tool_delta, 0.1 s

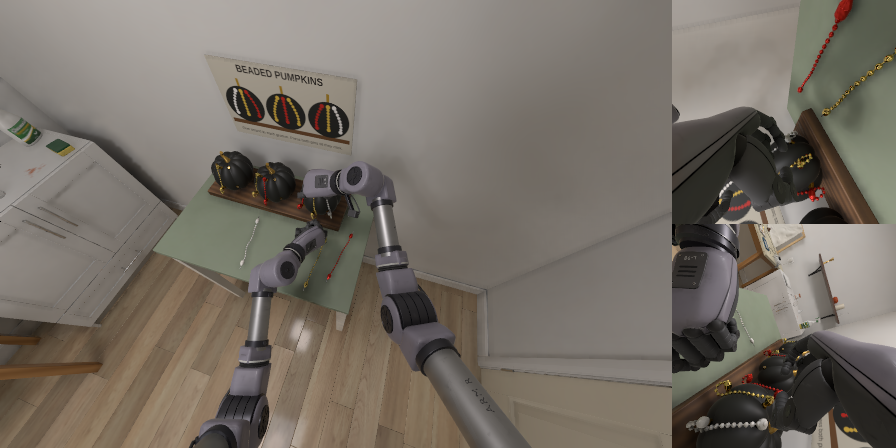R -65 565 437, -13 85 51, -99 -13 -4, 11, tips 15 28 108, 23 65 110, 5 43 74, -11 40 66, -27 38 59. L -90 662 372, -24 41 88, -97 -8 -22, 10, tips 16 -29 108, 22 -64 110, 5 -43 74, -11 -40 66, -27 -37 60. Base. Head 0 60. Camera 1592, 0 87 50, 100 0 0

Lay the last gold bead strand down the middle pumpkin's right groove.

R500500500500500500500t500500501i500500500m500500500r500500500l500500500 L500500500500500500501t500501500i500499500m500500500r500500499l500500500 B486557470
